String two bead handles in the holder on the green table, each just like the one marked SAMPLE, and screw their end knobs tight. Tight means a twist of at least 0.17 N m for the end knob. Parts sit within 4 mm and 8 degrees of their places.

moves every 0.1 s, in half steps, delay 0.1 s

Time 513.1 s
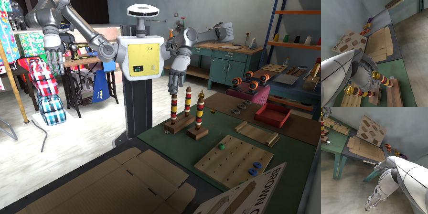C526 R390555459500600500535500406104t509490633i525612635m507613635r489613631e351483561 L518573445500600501522499598028t515472634i526427636m507427635r489456568e588521533

L501498503496390498500t500500501e433470459
L502496501499390497500
L502496501499390497500r500500501e406472450
L501496503499390497500
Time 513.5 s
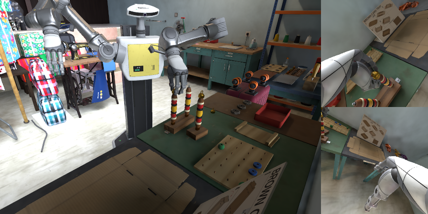C526 R390555459500600500535500406104t509490633i525612635m507613635r489613631e351483561 L518573445499600500447499585029t515472634i525427635m507427635r489456571e577515526

L501496503500396496500
L501496503500430496500
L501496503500470496500
hold
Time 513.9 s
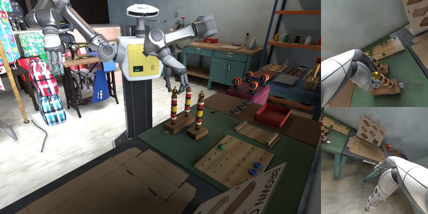C526 R389555459500600500535500406104t509490633i525612635m507613635r489613631e351483561 L518573445500600499408500540028t515472635i525427635m507427635r489456571e560513518

hold
L501498503500500500500
hold
Lt501496500i500502501m500502501
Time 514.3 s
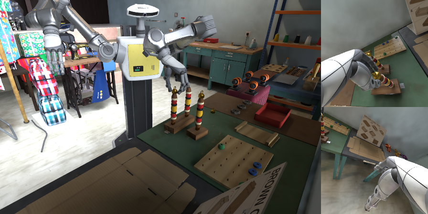C526 R390555459500600500535500406104t509490633i525612635m507613635r489613631e351483561 L518573445500600500408500539028t515472635i525427635m507427635r489456572e559513517

Lt501494500i500504501m500504501
Lt501494500i500504500m500505500
Lt501495500i500506500m500506500
Lt500499500i500507500m500506500
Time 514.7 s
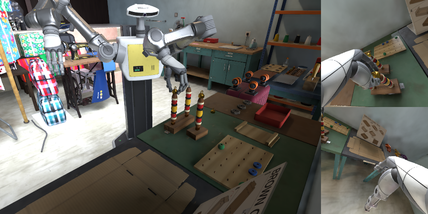C526 R390555459500600500535500406104t509490633i525612635m507613635r489613631e351483561 L518573445500600500408500539020t516467635i525430636m507431636r489456572e559513517

Lt500497499i500502499m500501499
Lt501491497i500502498m500502498r500500499
Lt502485496i499502498m500503498r500500497
L501498503500508500500t501486496i499505499m500505498
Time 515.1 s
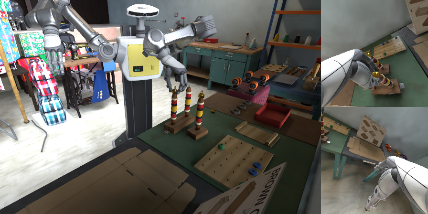C526 R390555459500600500535500406104t509490633i525612635m507613635r489613631e351483561 L518573445500600500408500539018t516466634i526431635m507432635r489456571e559513517

L501498503500522500500t501488497i499507499r500500497e516498508
L503498504501544503500t501489497i499507498m499506498r500500497
L503498504501574503500t501489497r500500497
L503500504499594502500t501488497r500500497e581512539
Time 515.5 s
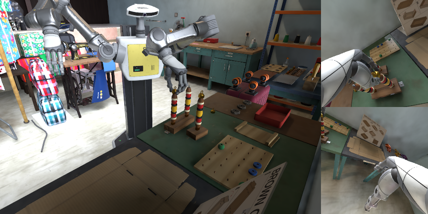C526 R389555459500600500535500406104t509490633i525612635m507613635r489613631e351483561 L518573445500600501419500559017t516465634i526431636m507433635r489456567e563513519

L503498504499602502500t501488496m500505498r500499497
L501498503499604502500t501488496r500499497
L501500503499606502500t501488496r500499497e573532542
L501500503499606502500t501488497r500499497
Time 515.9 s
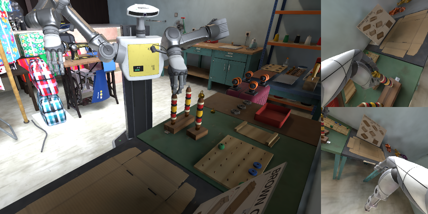C526 R390555459500600500535500406104t509490633i525612635m507613635r489613631e351483561 L518573445501600501478499598017t516465634i526431635m507433635r489455563e579516527

L501498503501604503500t501488497
L501498503501604503500t501488496r500499498
L501500503500604504500t501488496r500499499
L502500501498604504500t501488496
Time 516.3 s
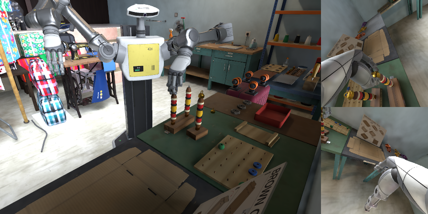C526 R390555459500600500535500406104t509490633i525612635m507613635r489613631e351483561 L518573445502600501550498586017t516465634i526432635m507433635r489454560e588522533

L502498501501602503500t501488496
L501498503501604503500t501488497
L498500504501604503500t501488497
L498500504502606501500t501488497e415530432
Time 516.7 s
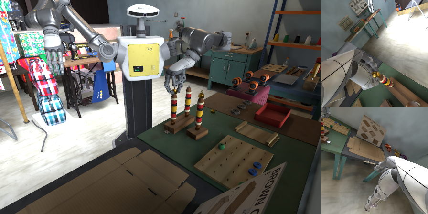C526 R390555459500600500535500406104t509490633i525612635m507613635r489613631e351483561 L518573445501600500592499540017t516465634i526432635m507433635r489454560e586532527

L498498504503606499500t501488496
L497498505503586499500t500488496
L497500505502548501500t500488496
Lt500488497
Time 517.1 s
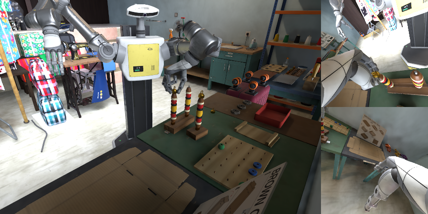C526 R389555459500600500535500406104t509490633i525612635m507613635r489613631e351483561 L518573445500600499595500467017t516465634i526432635m507433635r489454560e569536515

Lt500488497
Lt500488497
Lt500488496
Lt500490498i499505499m500504499
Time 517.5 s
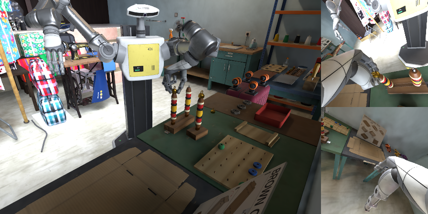C526 R390555459500600500535500406104t509490633i525612635m507613635r489613631e351483561 L518573445500600500594500465017t516465634i526432635m507433635r489454560e567537514

L501498503501490498500t500496499i500502499m500501499
L501498503500474500500t500501500i500499500m500499500
L503500504500444500500e557496530
L503500504500416500500t500501500i500499500m500499500
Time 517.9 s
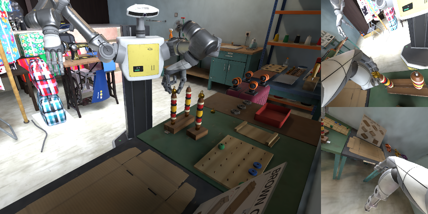C526 R390555459500600500535500406104t509490633i525612635m507613635r489613631e351483561 L517573445501600500597499477019t516467634i526431635m507432635r489454560e569536515

L503498504499398502500i500499500m500499500e589476565
L502496505496394503500t500502500i500497500m500497500
L500494504496394503500t499503500i500497500m500497500
L498496504497394501500m500497500
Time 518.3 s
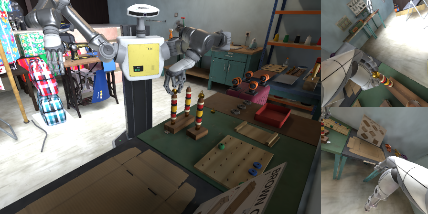C526 R390555459500600500535500406104t509490633i525612635m507613635r489613631e351483561 L518574445502600501589498546023t515468634i526428635m507430635r489454560e585531526

L498498504497394501500r500502504e510436534
L500498504496396503500t500501500i500501500m500499500r500501506
L500496504496396503500t500501500i500501500r500501506
L501498503497394501500r500501506
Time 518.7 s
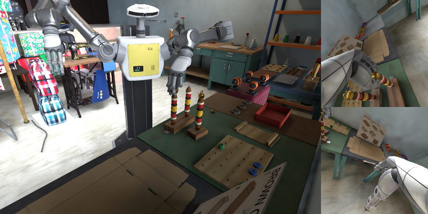C526 R390555459500600500535500406104t509490633i525612635m507613635r489613631e351483561 L518574445501600502543498590027t515470634i526427635m507428635r489455563e588519533

L499498502498394499500r500501505
L499496502499394497500r500501504e427468458
L501496503499394497500
L501496503499392497500r500500501e405472452
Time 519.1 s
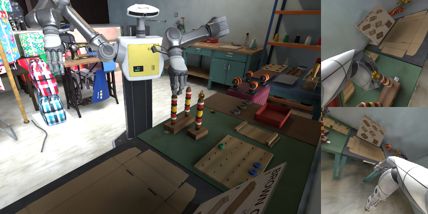C526 R390555459500600500535500406104t509490633i525612635m507613635r489613631e351483561 L518574445499600501460498592027t515471634i526428635m507428635r489456570e579514528

L501498503499392497500
L501496503500398496500
L500496504500432496500
hold
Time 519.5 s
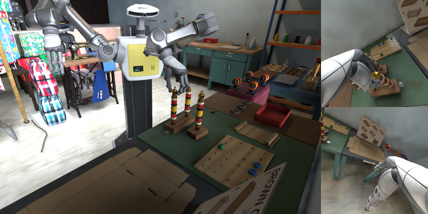C526 R390555459500600500535500406104t509490633i525612635m507613635r489613631e351483561 L518574445499600500410499543027t515471634i526428635m507428635r489456571e561510519

L503496504501494498500
hold
hold
Lt500498500i500501500m500501500
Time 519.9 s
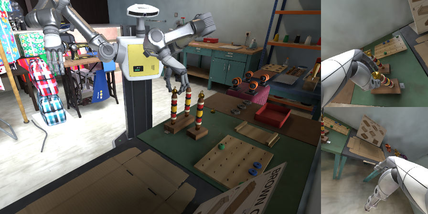C526 R390555459500600500535500406104t509490633i525612635m507613635r489613631e351483561 L518573445500600500407500537027t515471634i526428635m507428635r489456571e557510518

Lt501495500i500504500m500505500
Lt501495500i500505500
Lt501495500i500505500m500505500
Lt500501500i499500500m500505500
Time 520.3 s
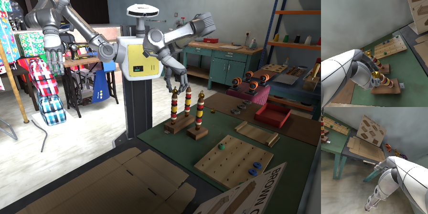C526 R390555459500600500535500406104t509490633i525612635m507613635r489613631e351483561 L518573445500600500407500537020t516468634i526431636m507432635r489456571e557510518

Lm500505500
Lt500496499i499502499m500501499
Lt501489498i500505499m500501499r500500499
L501498503500502500500t501489498r500500497
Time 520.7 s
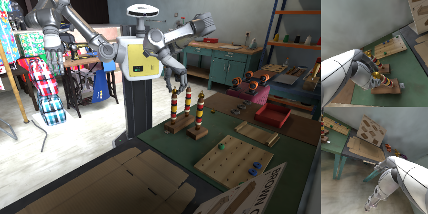C526 R390555459500600500535500406104t509490633i525612635m507613635r489613631e351483561 L518573445500600500407500537019t515468635i525432635m507434635r489456571e557510518

L501498503500514500500t501490498m500503499
L501498503500532500500t501491497i499506498m500504498r500500497
L501500503500560500500t501491497r500500497e549498523
L501500503499586502500t501491497r500500497
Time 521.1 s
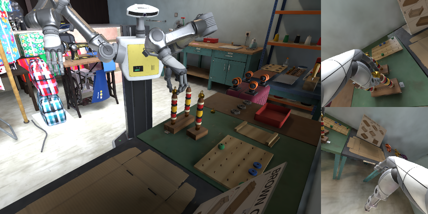C526 R390555459500600500535500406104t509490633i525612635m507613635r489613631e351483561 L518573445500600501412500547017t516466634i526432636m507433635r489456568e560510519

L503498504499600502500t501489497i499506498r500500497
L503498504499604502500t501487497i499507499m500504499r500499497e589524545
L501498503499604502500t501487496i499507498m500504498r500499497
L500498504499604502500t501488497r500499497
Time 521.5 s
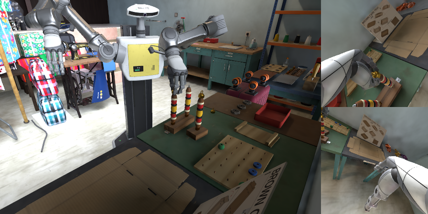C526 R390555459500600500535500406104t509490633i525612635m507613635r489613631e351483561 L518573445501600501467500595017t516466634i526432636m507434635r489456564e575512527

L501498503499604502500t501488497m500505498e559530535
L503498504499604502500
L504498502500604504500t501488496r500499499
L502498501500604504500
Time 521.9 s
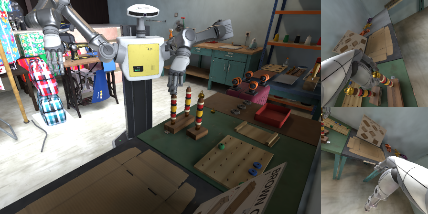C526 R390555459500600500535500406104t509490633i525612635m507613635r489613631e351483561 L518573445502600500540499592017t516466634i526432635m507434635r489455561e587518533

L500498500501604503500
L499496502501604503500
L500496504501604503500
L500496504501604503500
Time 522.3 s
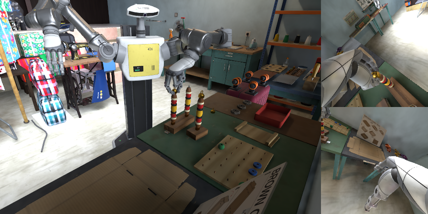C526 R390555459500600500535500406104t509490633i525612635m507613635r489613631e351483561 L518573445501600500591500541017t516466634i526432635m507434635r489454561e587528529

L498496504502604501500e408528429
L497496505502600501500
L497496505503570499500
L497498505503530499500
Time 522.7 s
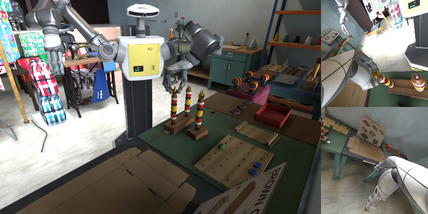C526 R390555459500600500535500406104t509490633i525612635m507613635r489613631e351483561 L518573445499600499596501473017t516466634i526432635m507434635r489454561e572535517

hold
hold
hold
L500496504500488500500t501490498m500504499r500499500
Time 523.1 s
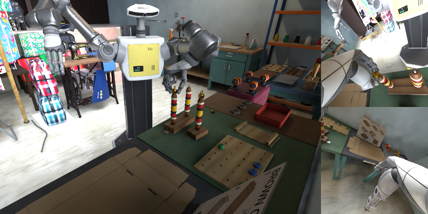C526 R390555459500600500535500406104t509490633i525612635m507613635r489613631e351483561 L518573445500600500594500467017t516466634i526432635m507434635r489454561e567536514

L501496503500472500500t501496499i499503499m500502499
L503496504500440500500t500501500i500499500m500500499r500501500e558490532
L503498504500410500500m500499500r500501500
L505496504498394499500i500499500m500499500
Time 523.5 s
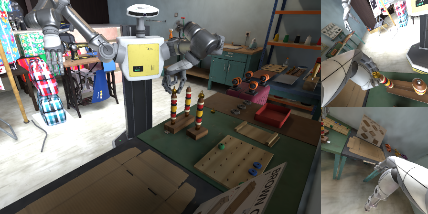C526 R390555459500600500535500406104t509490633i525612635m507613635r489613631e351483561 L517573445500600501599500488018t516467634i526432635m507434635r489453561e574535518

L502498505497392501500t500500499i500499500m500498501e567452563
L498498504496394503500t500502500i500497500m500497500
L498498504496396503500t499503500i500496500m500497500
L500498504496396503500i500498500
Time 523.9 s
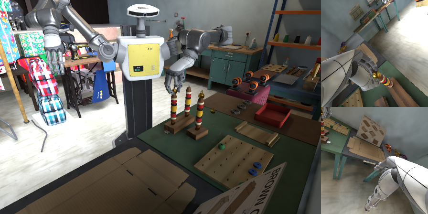C526 R390555459500600500535500406104t509490633i525612635m507613635r489613631e351483561 L518573445501600501581498559022t515468634i526430635m507431635r489454561e587525530

L501498503497396501500m500497500r500501504
L501498503497394501500r500501506e470460492
L499498502498394499500r500502508
L499498502498392499500r500501506e435466464
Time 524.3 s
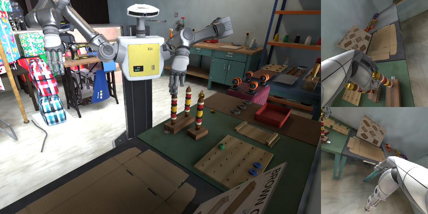C526 R390555459500600500535500406104t509490633i525612635m507613635r489613631e351483561 L518573445499600501510499599027t515471634i526428635m507428635r489455565e586514534

L502498501499390497500r500501504
L502496501497390496500r500500503
L501496503500392496500e399478451
L501496503500390496500
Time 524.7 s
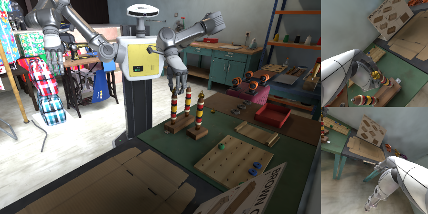C526 R390555459500600500535500406104t509490633i525612635m507613635r489613631e351483561 L518573445498600500446499584027t515471634i526428635m507427635r489457570e572509526

L501496503500394496500
L500498504500426496500
L500498504501468498500
L502498505501492498500
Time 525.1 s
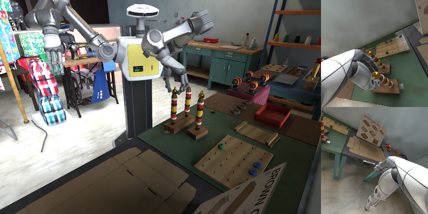C526 R389555459500600500535500406104t509490633i525612635m507613635r489613631e351483561 L518573445500600500404500528027t515471634i526428635m507427635r489456571e554507518

hold
Li500501500m500501500
Lt501496500i500504500m500504500
Li500505500m500505500
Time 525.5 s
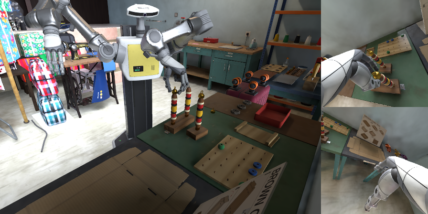C526 R390555459500600500535500406104t509490633i525612635m507613635r489613631e351483561 L518573445500600500404500527027t515471634i526428635m507427635r489456571e553507517

Lt501496500i500505500m500505500
Lt501497500i500505500m500505500
Lt500501500i499500500m500505500
Lt500499500i499501500m500501500
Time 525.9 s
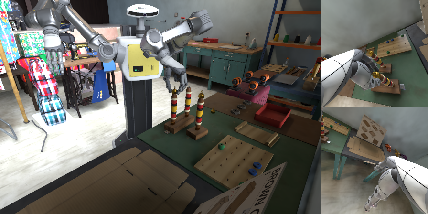C526 R390555459500600500535500406104t509490633i525612635m507613635r489613631e351483561 L518573445500600500404500527019t515468634i526433636m507433636r489456571e553507517

Lt501493498i499503499m500501499r500500499
Lt501489497i499505498m499502498r500500497
Lt501492498i500504499
Lt501492498i499505498r500500497
L501498503500512500500t500492498m500503499r500500497e505494504
L501498503500530500500t500492498r500500497
